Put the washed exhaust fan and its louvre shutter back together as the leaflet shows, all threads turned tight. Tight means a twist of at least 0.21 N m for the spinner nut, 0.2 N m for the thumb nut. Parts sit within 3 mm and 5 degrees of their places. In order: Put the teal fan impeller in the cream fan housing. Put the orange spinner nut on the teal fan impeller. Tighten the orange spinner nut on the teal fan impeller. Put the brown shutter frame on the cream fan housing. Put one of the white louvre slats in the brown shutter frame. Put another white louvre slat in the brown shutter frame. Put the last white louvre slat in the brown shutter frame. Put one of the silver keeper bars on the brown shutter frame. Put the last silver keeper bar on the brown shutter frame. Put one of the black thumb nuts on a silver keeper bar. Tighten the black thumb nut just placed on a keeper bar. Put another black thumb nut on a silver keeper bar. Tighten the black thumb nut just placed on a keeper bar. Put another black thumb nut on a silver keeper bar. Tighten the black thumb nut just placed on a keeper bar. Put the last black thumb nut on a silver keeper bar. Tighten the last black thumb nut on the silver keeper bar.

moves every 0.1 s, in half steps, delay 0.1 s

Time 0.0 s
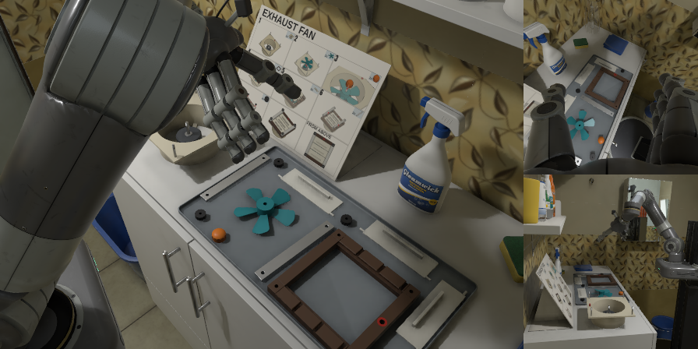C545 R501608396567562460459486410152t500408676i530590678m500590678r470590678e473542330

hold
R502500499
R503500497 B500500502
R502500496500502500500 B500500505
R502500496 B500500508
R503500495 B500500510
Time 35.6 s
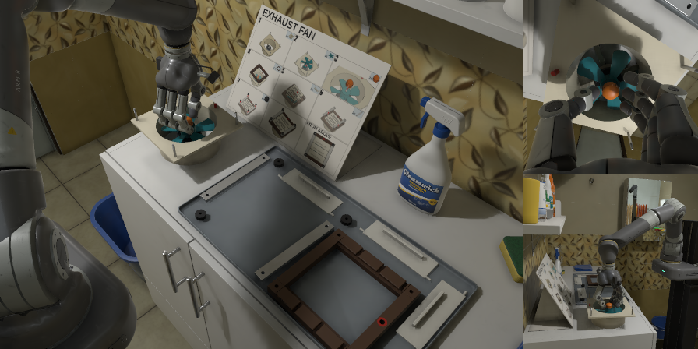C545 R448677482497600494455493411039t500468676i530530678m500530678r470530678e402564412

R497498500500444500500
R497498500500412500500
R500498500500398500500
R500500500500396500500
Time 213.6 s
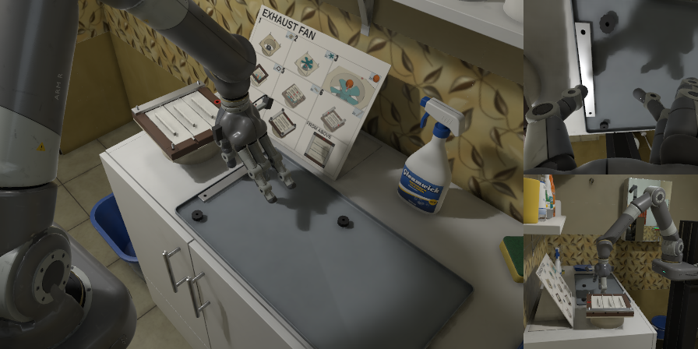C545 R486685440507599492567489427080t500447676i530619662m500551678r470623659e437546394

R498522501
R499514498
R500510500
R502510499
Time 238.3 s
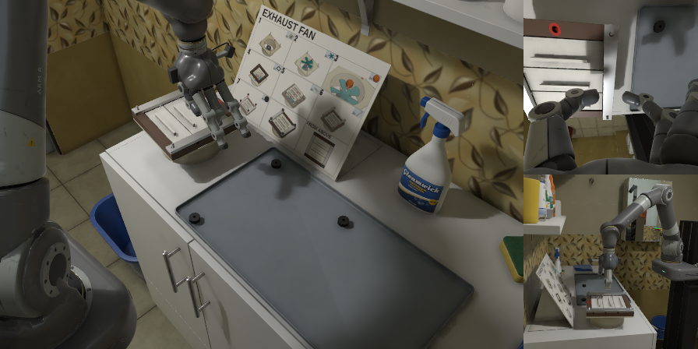C545 R463663464503600496561495421045t500465666i530625657m500534668r470624657e425542391

Rt500460503
Rt500475497m500520497
Rt500487497
hold
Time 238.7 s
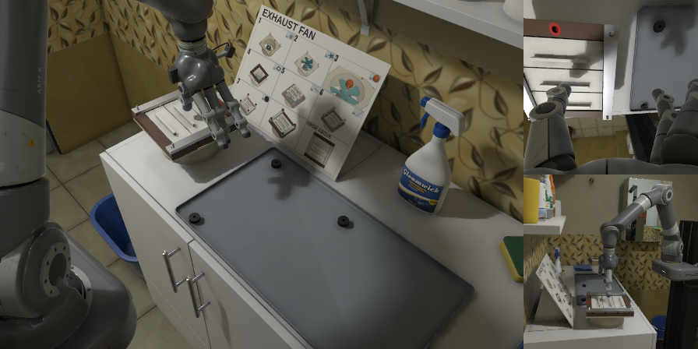C545 R463663464503600496561495421152t500412677i530625657m500589678r470624657e425542391

R500498497t500502499m500496500
R501488486504500499500t500511500m500488500
R503480472509500498500m500488500
R504480448515498496500t500510499m500489499
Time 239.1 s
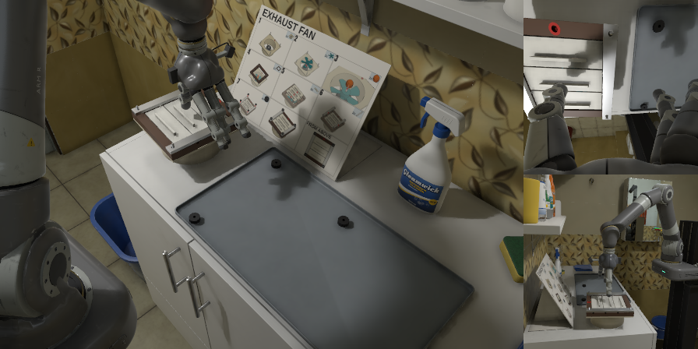C545 R463662463504600498561496421143t500415677i530625657m500582679r470624657e425539387

R507490430518496493500t500508499m500489499
R513496420519494492500t500507500m500489500
R515500421518490491500t500506500m500488500
R522502423515486490500t500507499m500487500
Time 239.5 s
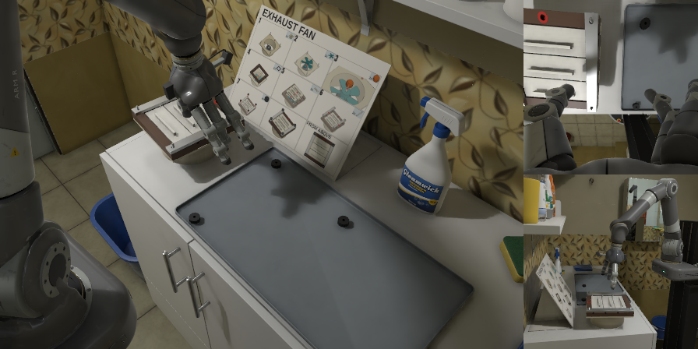C545 R466660448508599512564504424121t500425676i530625657m500569678r470624657e424530368

R529504425512484490500t500507499m500488500
R536506430508480488500t500508499m500488500
R539506437506478488500t500508500m500487500
R541506449501476489500t500509500m500488500
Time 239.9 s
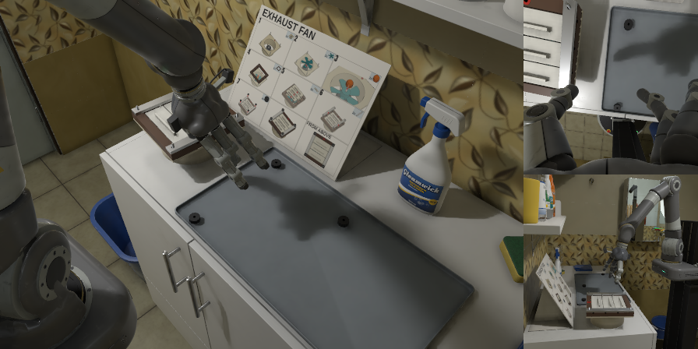C545 R473661432514596523575505434098t500433676i530625657m500554678r470624657e425526355

R542508456497476490500t500510500m500488500
R542508463494476489500t500510500m500488500
R543508468494476489500t500510500m500488500
R541508472492476491500t500510500m500488500
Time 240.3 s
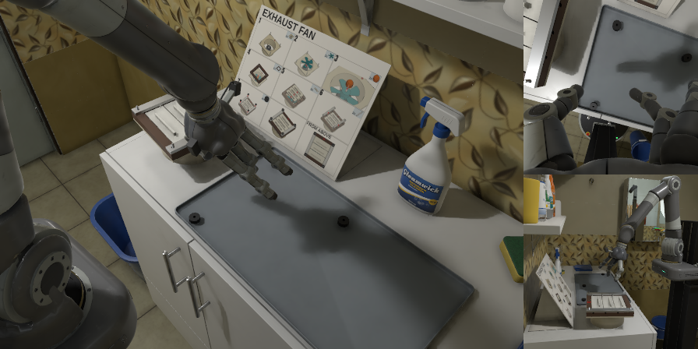C545 R482662423517595524586497450074t500442676i530625657m500540678r470624657e427526352

R541508474492476491500t500511500m500495500
R542508479492476491500t500512500m500495500
R542506479491476492500t500512500m500496500
R542506482489474493500t500512500
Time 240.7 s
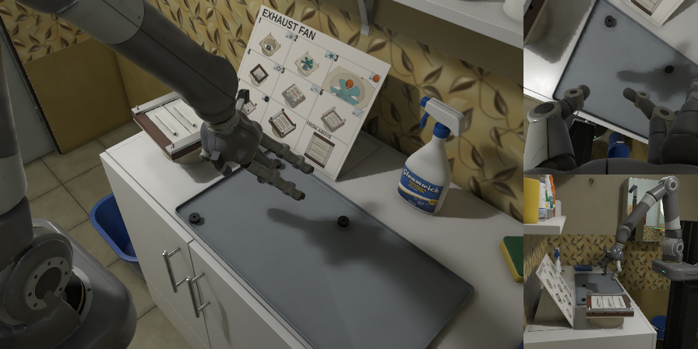C545 R491664417519596523594489468054t500454676i530625657m500532678r470624657e430526354

R543508486491474495500t500512500
R543510486492476496500t500501500m500498500
R542508489492476496500t500503499i500496504m500493498r500496503
R541508490492476496500t500501500i500500501m500500501r500501500
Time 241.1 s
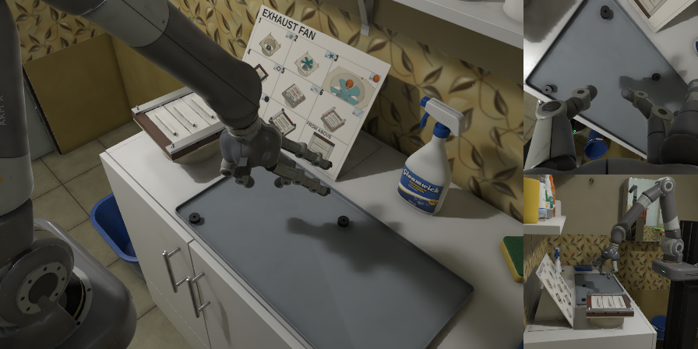C545 R501666414518596520598484488041t500464676i530625657m500528678r470624657e436528357

R542508492492474496500t500505499i500498501m500497499r500499501
R543508493492474496500t500503500i500501499m500504501r500502498
R542508494492476499500t500500501m500502500
R540508496492476499500t500502500i500503498m500498500r500499501
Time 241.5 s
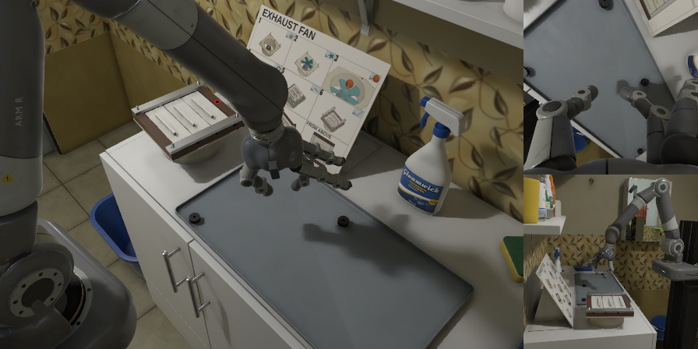C545 R510668412517597517598482508036t500467675i530621661m500526678r470623658e442531361

R542508497492474499500t500503500i500504497m500501500r500501500
R542508497492474499500t500502499i500502498m500498499r500500501
R542508497492474499500t500502500i500502498m500503500r500501499
R543508499493474501500
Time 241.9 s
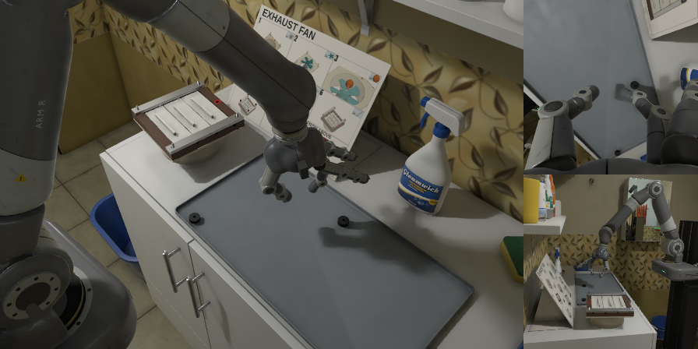C545 R519670412514598513594483529034t500468675i530623658m500526677r470625657e450534364

R541508500493474501500i500503497
R542508502493474501500m500501501r500504496
R541508503493476503500
R541510503493476503500r500505496
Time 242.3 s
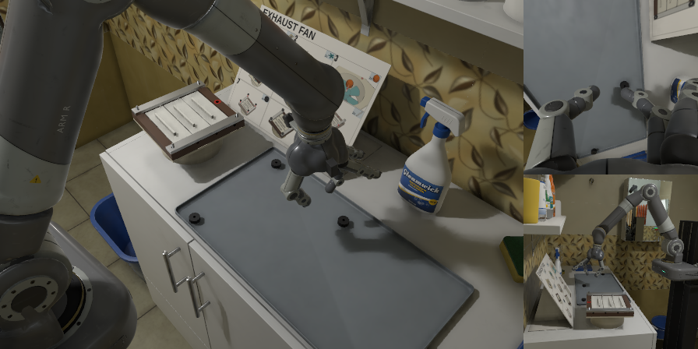C545 R528671412510599510586486548036t500469676i530622659m500529678r470621660e458539366

R542512502494474502500
R540514501494474502500r500503497
R535516502494478502500r500500499
R531522503495480504500
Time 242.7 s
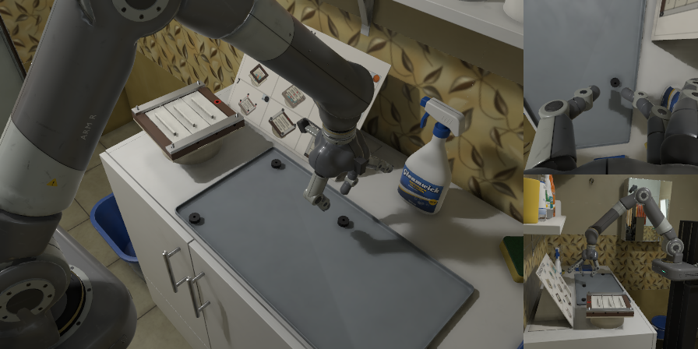C545 R536674412507600507577491563036t500469676i530622659m500529678r470625657e465543368

R527524501497484503500
R518524501498490501500r500501500
R508522501500494500500
R501514502
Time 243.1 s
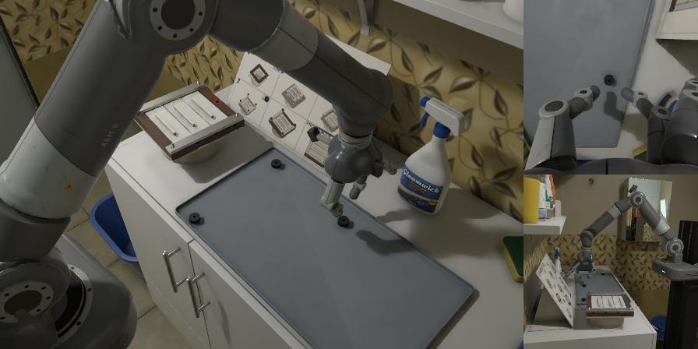C545 R542680412503600504568495573036t500469676i530622659m500529678r470626656e473550370

R500504500
hold
hold
R500520500
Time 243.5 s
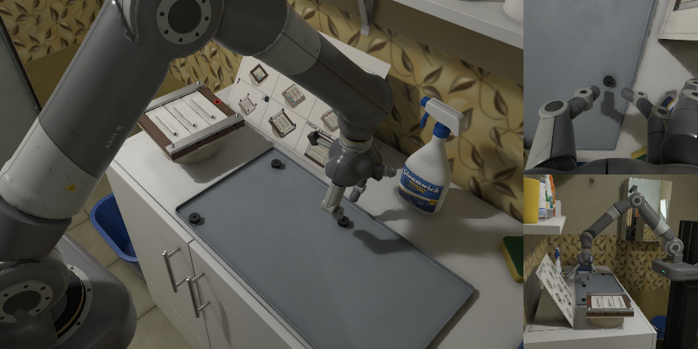C545 R542681412504600505568494573036t500469676i530622659m500529678r470625657e473550370

R500542500499500498500
R500548497
R499542498
R499528498
